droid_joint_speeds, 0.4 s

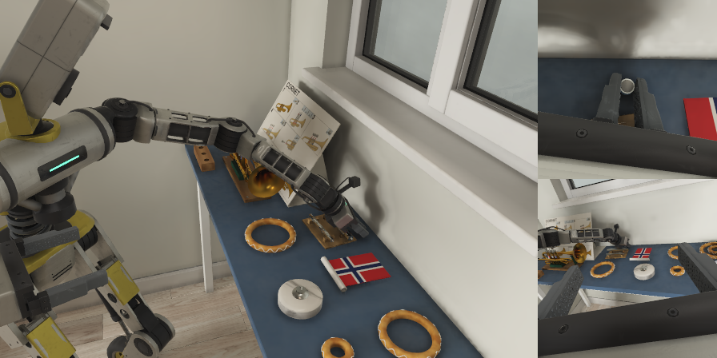R joints 19 48 18 123 -66 67 -29, 398 -206 348, 42 91 -7, 91 -42 2, 110. L joints 67 48 -81 58 -140 47 65, 649 480 20, 60 39 -70, 54 -84 0, 16. Torso joints 329. Base. Camera 836 -504 763, -38 77 -52, 89 46 2

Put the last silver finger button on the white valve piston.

[0.00, 0.00, 0.00, 0.00, 0.00, 0.00, 0.00, 0.00, 0.07, 0.14, 0.03, 0.30, 0.00, 0.20, 0.03, 1.00, 0.000, 0.000, 0.000, 0.000]
